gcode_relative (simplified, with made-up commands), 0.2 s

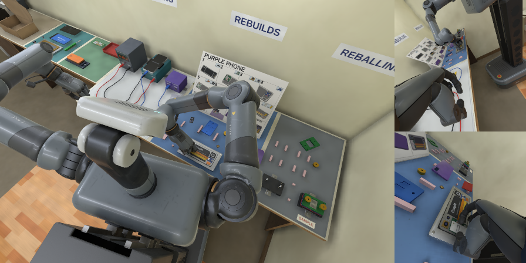R 347 8 15, 0 0 -100, -40 -92 0, 8, tips 17 29 107, 25 62 108, 6 44 65, -13 42 58. L 387 538 144, -1 0 -100, -13 99 0, 4, tips 17 -32 108, 25 -60 109, 6 -44 75, -13 -40 66. Base. Camera -35 -150 843, 50 14 -85, 29 -96 1

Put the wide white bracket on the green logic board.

T1 G91 G1 X0.1 Y-0.2 Z1.2 A0.0 B0.0 C0.0 S9.2
T1 M100 (thumb) -0.4 -3.0 0.2
T1 M100 (index) 0.0 3.0 0.1
T2 G91 G1 X0.0 Y0.0 Z0.0 A0.0 B0.0 C0.0 S3.7
